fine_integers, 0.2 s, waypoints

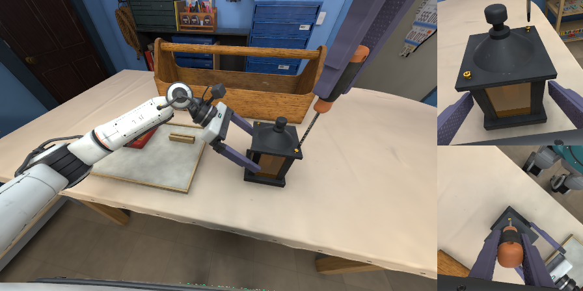R 395 -167 311, 0 1 -100, -40 92 0, 33. L 453 -88 88, -12 -81 -57, -99 14 0, 128. Base. Camera 150 5 415, 69 4 -72, 6 -100 0
39502,-16734,31060,-6452,30692,82,3266,45252,-8777,8809,15088,-17351,7819,12800,0,0,0

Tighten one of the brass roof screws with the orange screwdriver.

39710,-16640,31089,-6537,30704,54,15,45134,-9271,8441,15099,-17348,7849,12800,-14,-2,-1
